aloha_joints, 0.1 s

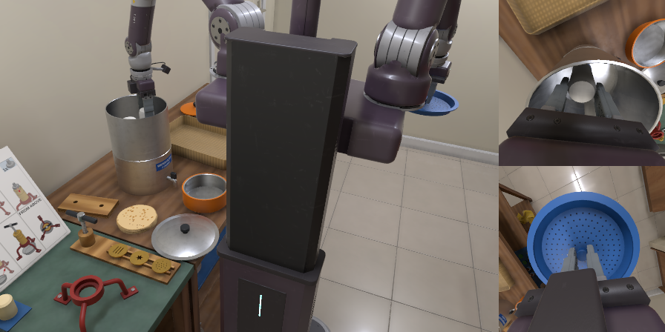R joints 13 20 37 97 1 12 -1, 462 -280 1122, 24 -5 -97, -22 -98 0, 21. L joints 72 42 35 81 1 20 70, 187 569 1012, 0 0 -100, -60 -80 -1, 49. Torso joints 938. Base. Camera -798 -176 1579, 79 29 -54, 37 -93 3
[1.252, 0.741, 0.619, 1.421, 0.012, 0.354, 1.229, 0.52, 0.229, 0.353, 0.645, 1.689, 0.014, 0.208, -0.022, 0.22, 0.938, 0.000, 0.000, 0.000]

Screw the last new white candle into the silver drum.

[1.249, 0.740, 0.621, 1.423, -0.004, 0.349, 0.777, 0.43, 0.230, 0.352, 0.645, 1.690, 0.016, 0.208, -0.025, 0.17, 0.938, 0.000, 0.000, 0.000]
